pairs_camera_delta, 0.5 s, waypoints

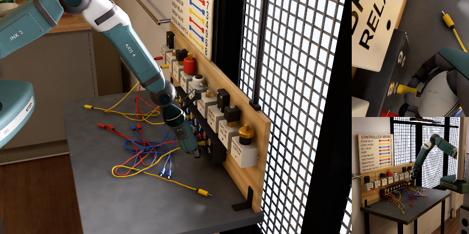R 69 87 1361, 37 25 90, 14 94 -32, 0, tips 16 36 105, 18 57 108, 7 45 63. Base. Camera 808, 0 -87 -50

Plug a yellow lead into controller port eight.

position x=+9 y=-1 z=+2 rotation rx=-0.2 ry=-0.5 rz=-2.1 grip=+1 thumb thumb_x=+5 thumb_y=+19 thumb_z=-11 index index_x=+4 index_y=-18 index_z=-12 middle middle_x=+0 middle_y=+0 middle_z=+0 | base forward=+0 left=+0 turn_left=+0.0
